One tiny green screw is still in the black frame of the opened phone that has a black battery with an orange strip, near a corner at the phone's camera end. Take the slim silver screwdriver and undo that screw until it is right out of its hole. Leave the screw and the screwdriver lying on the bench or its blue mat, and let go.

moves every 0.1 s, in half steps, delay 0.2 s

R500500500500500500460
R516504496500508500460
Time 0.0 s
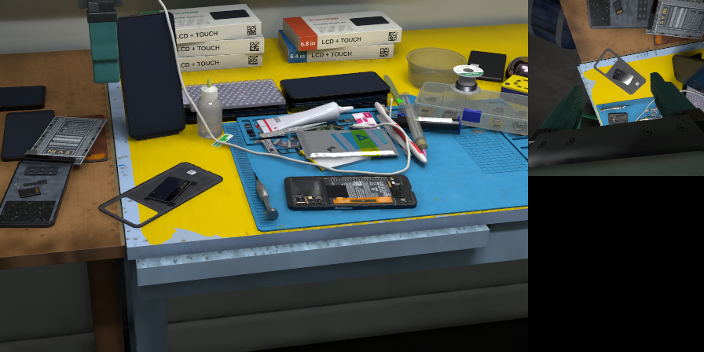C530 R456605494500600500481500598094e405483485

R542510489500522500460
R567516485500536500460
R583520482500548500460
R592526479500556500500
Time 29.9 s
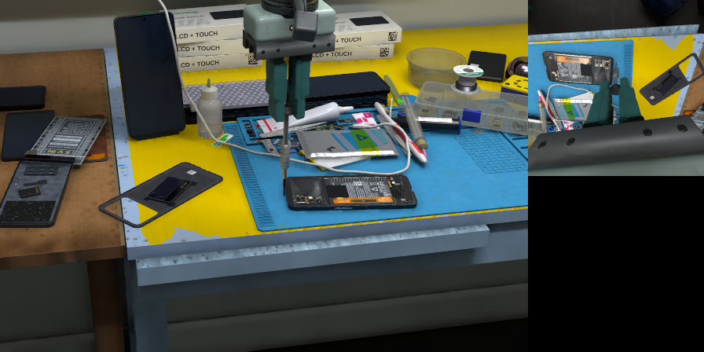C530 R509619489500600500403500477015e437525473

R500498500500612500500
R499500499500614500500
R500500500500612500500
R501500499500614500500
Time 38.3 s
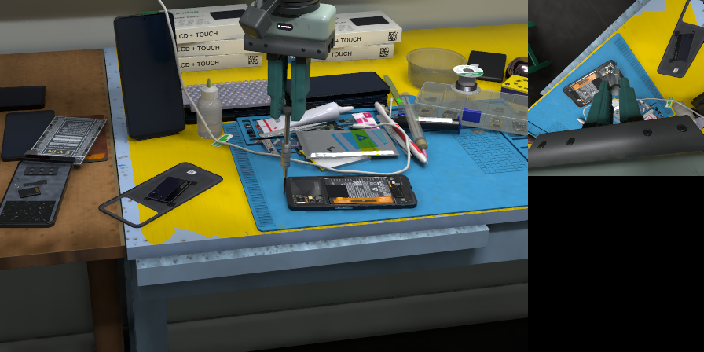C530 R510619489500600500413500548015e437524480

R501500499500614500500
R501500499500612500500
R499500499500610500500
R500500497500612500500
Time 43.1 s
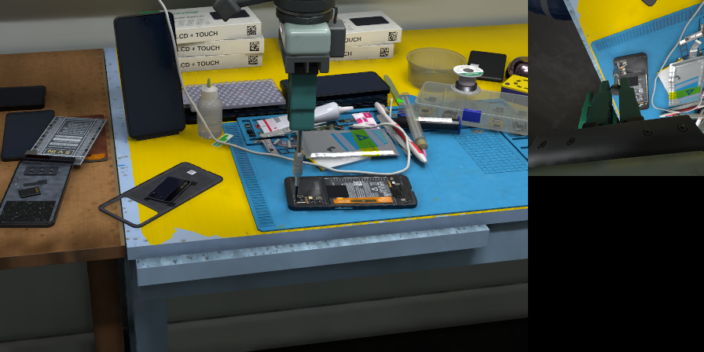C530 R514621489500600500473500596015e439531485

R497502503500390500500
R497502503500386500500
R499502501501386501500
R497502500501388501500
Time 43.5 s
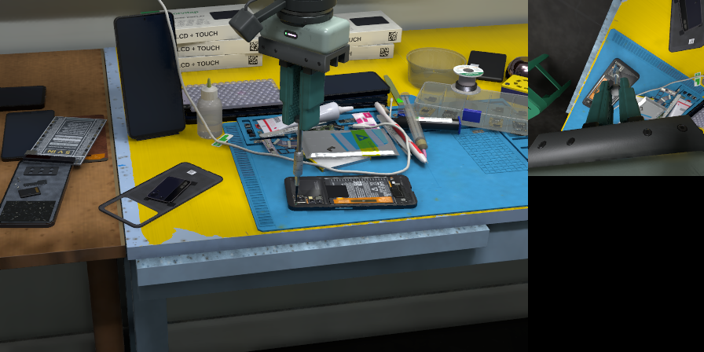C530 R514621489500600499411501545015e439530481

R497502500500386500500
R497502500500390500500
R496502499500388500500
R497502497500388500500
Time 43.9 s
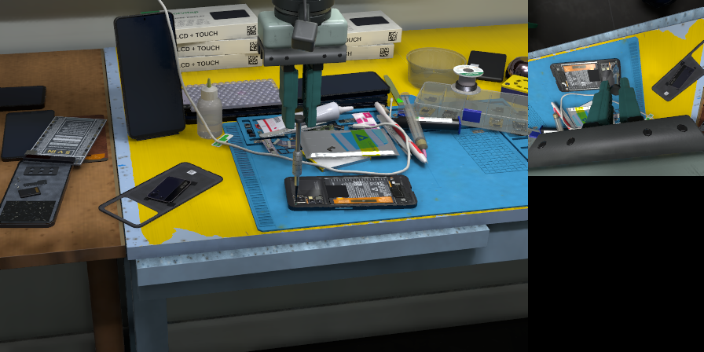C530 R513621489500600500407500463015e439530477

R499502499500396500500
R499502499500432500500
hold
hold
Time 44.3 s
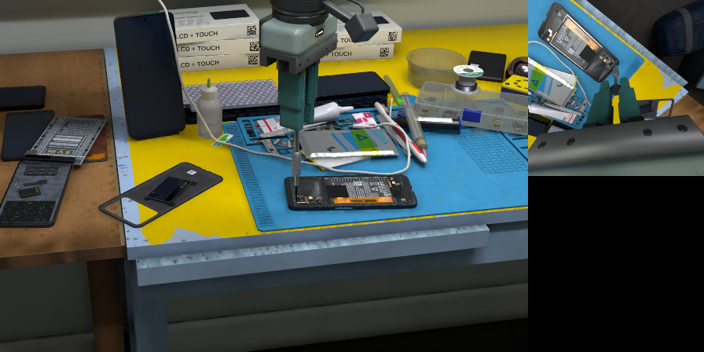C530 R513621489500600500454500411015e439530473

hold
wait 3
R500498500
R500492500
R500486500
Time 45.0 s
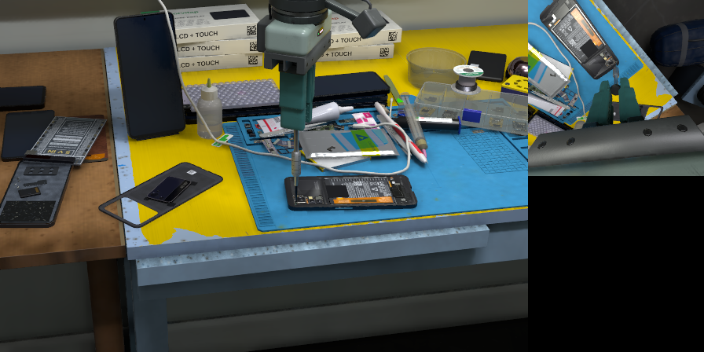C530 R512621489500600500463500407015e439530472

R499484501
R486488500
R476492501
R482496499
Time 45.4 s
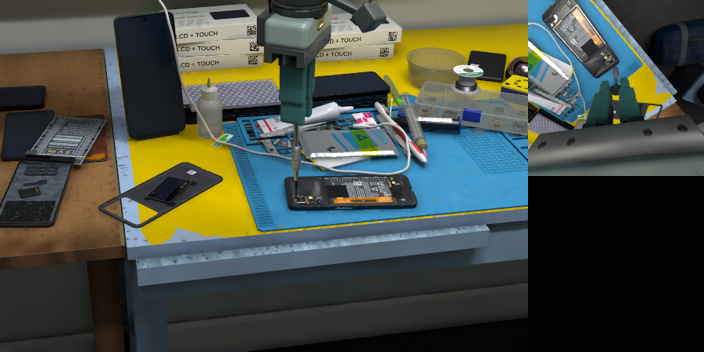C530 R512619489500600500463500407015e438527472

R492498500
hold
hold
hold
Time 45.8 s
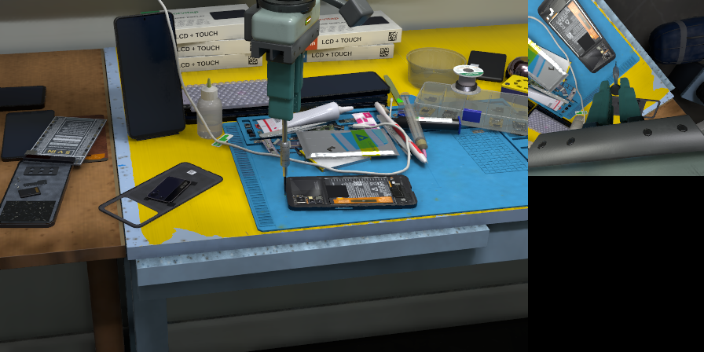C530 R509618489500600500463500407015e437524471

hold
hold
hold
hold
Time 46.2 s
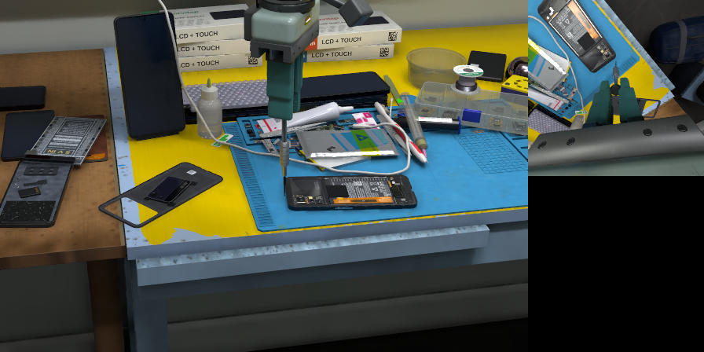C530 R509618489500600500463500407015e437524471

hold
hold
hold
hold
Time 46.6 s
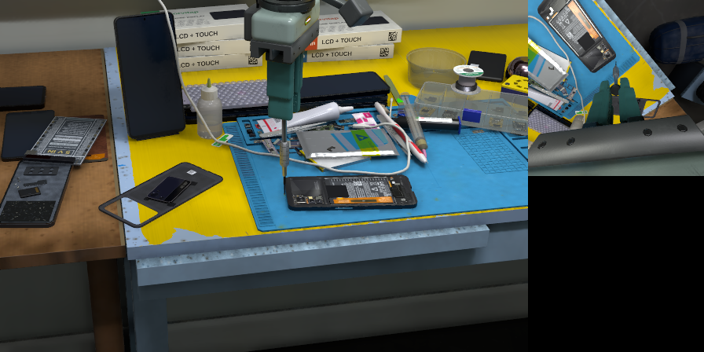C530 R509618489500600500463500407015e437524471

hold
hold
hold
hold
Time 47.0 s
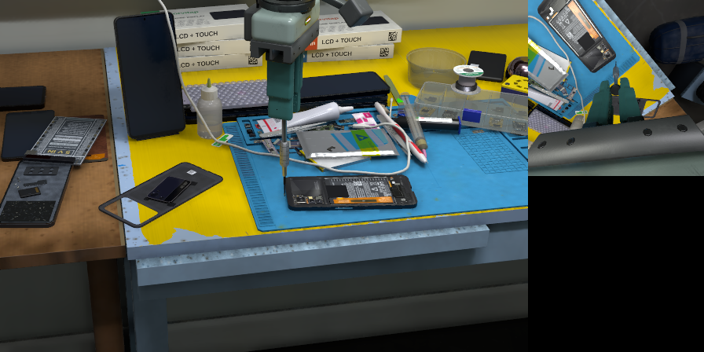C530 R509618489500600500463500407015e437524471

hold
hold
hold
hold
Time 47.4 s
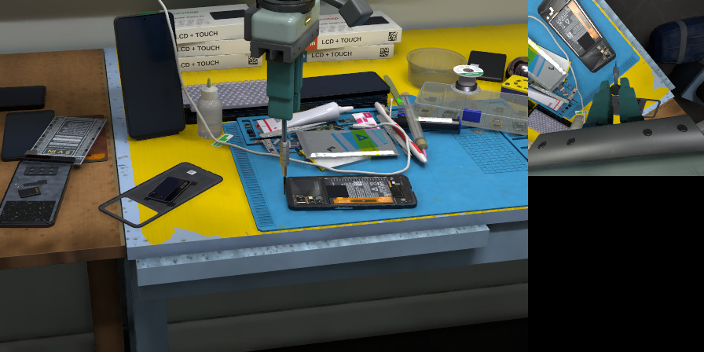C530 R509618489500600500463500407015e437524471

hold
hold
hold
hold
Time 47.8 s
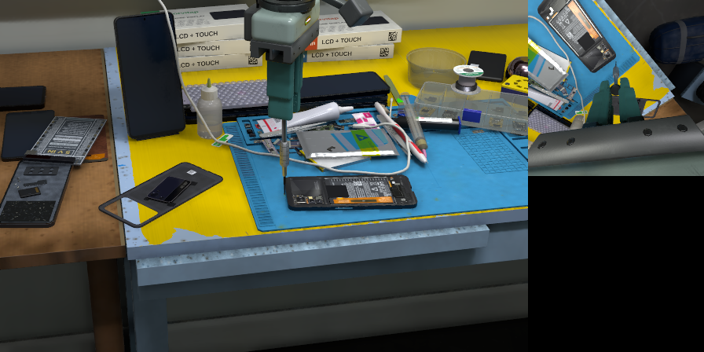C530 R509618489500600500463500407015e437524471

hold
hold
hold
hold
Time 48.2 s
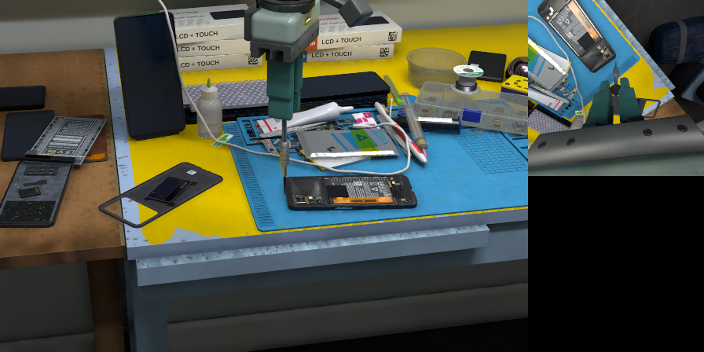C530 R509618489500600500463500407015e437524471

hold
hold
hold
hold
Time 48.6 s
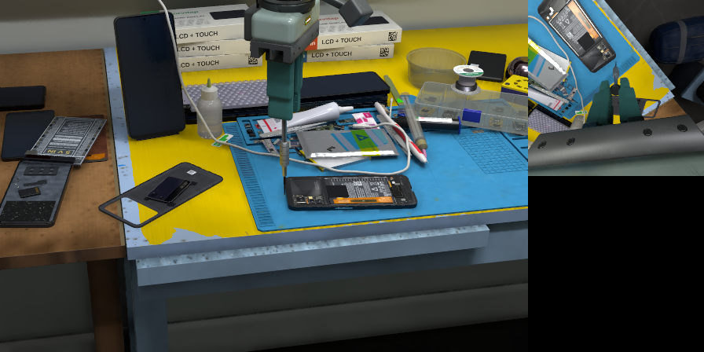C530 R509618489500600500463500407015e437524471

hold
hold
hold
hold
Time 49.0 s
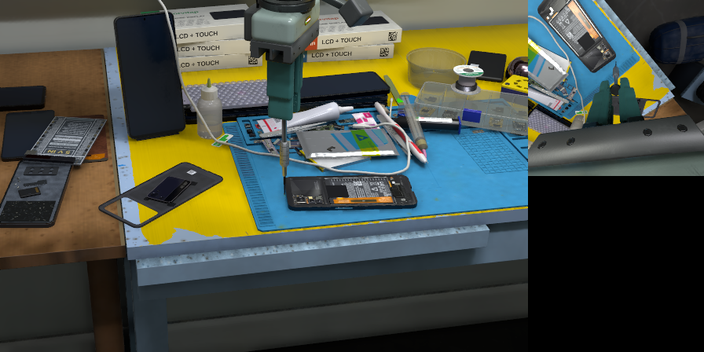C530 R509618489500600500463500407015e437524471

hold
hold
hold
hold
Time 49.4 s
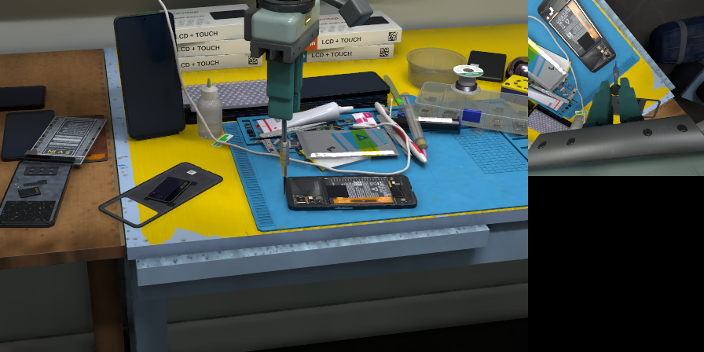C530 R509618489500600500463500407015e437524471

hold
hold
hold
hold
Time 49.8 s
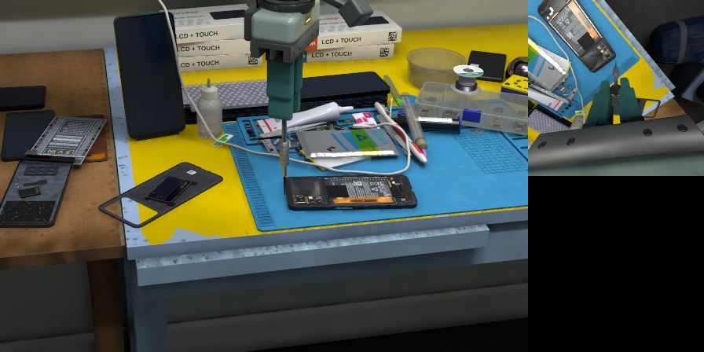C530 R509618489500600500463500407015e437524471

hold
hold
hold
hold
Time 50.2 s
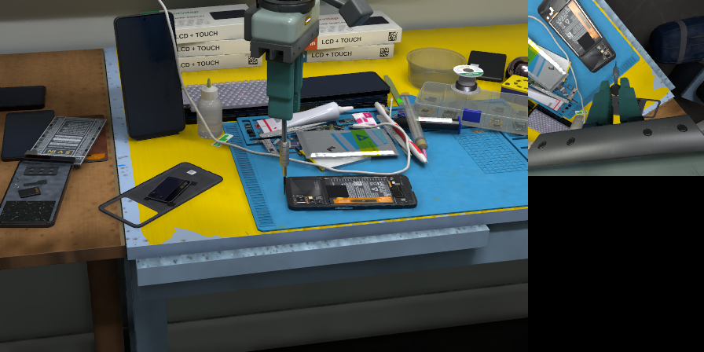C530 R509618489500600500463500407015e437524471

R499498510501510501500
R493498518504522501500
R489498520513532504500
R489498514524538507500
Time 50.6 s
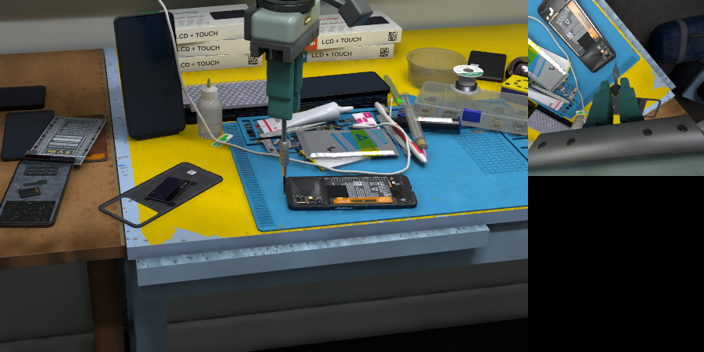C530 R508618491500600501458501409015e437524472

R487500510534544511500
R487504510537548517500
R487508507538552521500
R487514504538552524500
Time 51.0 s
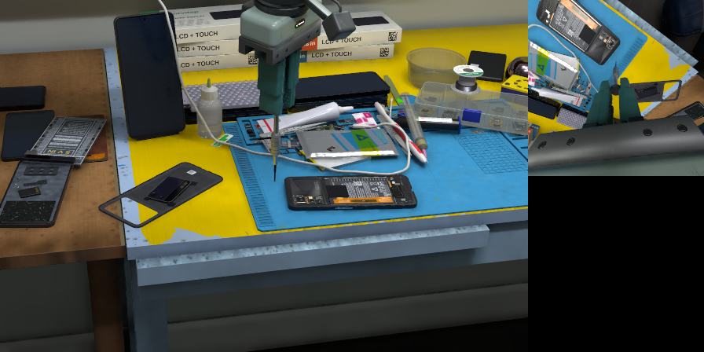C530 R506618494497599516437511423015e437524467

R492520500537550528500
R494526497534546531500
R497530492531540531500
R500532489528534528500
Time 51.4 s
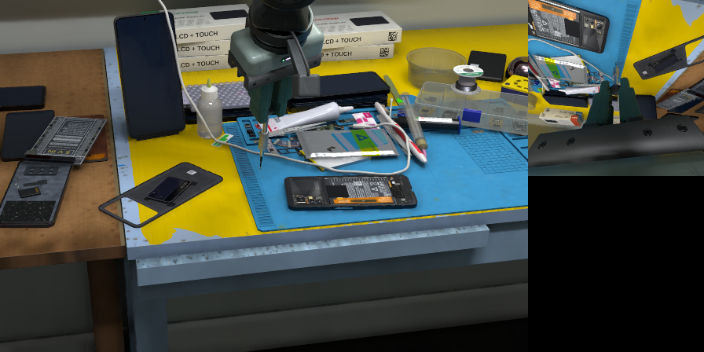C530 R504622494491587548408512462015e438534453

R500530489521520518500
R500522494511508509500
R500510497504502501500
hold
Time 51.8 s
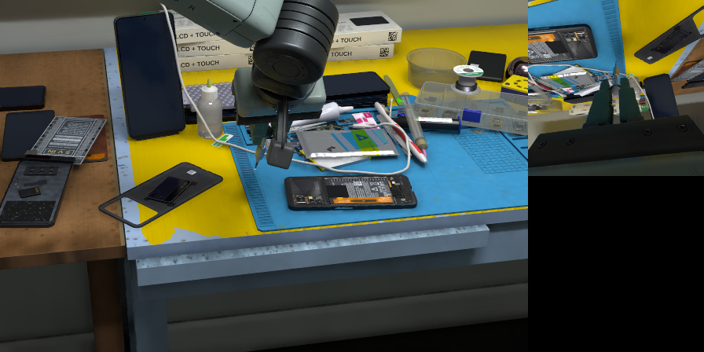C530 R503627493489576564402501482015e438544448

hold
hold
hold
hold
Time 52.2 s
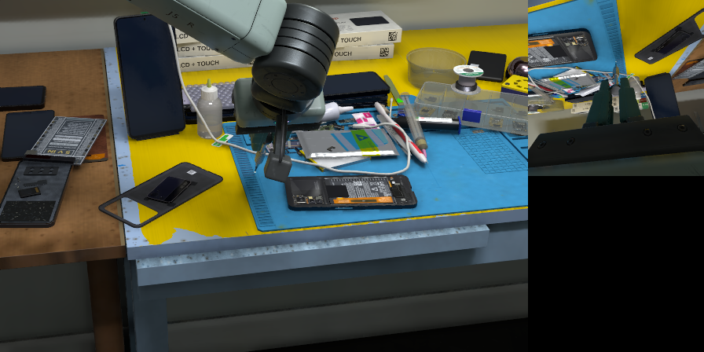C530 R503628492489574566401500483015e438546448

hold
hold
hold
hold
